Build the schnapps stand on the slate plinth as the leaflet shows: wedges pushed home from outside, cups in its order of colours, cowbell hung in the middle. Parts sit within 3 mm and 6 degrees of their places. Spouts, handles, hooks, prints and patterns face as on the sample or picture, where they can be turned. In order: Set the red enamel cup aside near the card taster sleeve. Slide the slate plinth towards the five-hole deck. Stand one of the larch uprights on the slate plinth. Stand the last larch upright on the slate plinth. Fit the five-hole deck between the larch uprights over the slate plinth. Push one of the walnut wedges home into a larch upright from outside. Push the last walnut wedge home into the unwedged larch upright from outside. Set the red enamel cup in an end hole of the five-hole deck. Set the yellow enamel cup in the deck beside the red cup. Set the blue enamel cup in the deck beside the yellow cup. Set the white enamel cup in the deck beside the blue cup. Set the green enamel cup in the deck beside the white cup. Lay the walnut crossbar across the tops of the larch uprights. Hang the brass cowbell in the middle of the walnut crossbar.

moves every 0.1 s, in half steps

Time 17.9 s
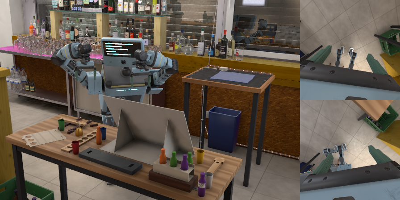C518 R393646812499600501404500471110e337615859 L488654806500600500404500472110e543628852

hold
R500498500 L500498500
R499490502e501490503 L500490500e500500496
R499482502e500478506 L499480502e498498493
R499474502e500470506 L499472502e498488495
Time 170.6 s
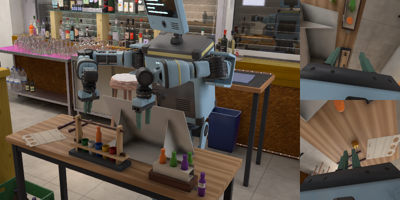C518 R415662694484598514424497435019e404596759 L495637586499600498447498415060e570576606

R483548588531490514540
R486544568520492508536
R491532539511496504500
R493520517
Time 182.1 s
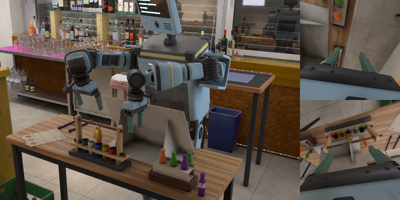C518 R434625615518594528415500553110e421582676 L486637575499600498447498415060e561576595

hold
hold
hold
hold
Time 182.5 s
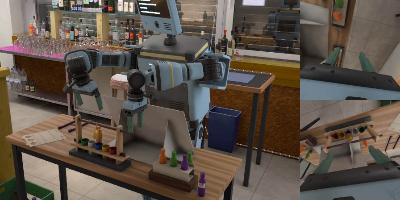C518 R434625615518594528415500553110e421582676 L487637575499600498447498415060e561576595

done
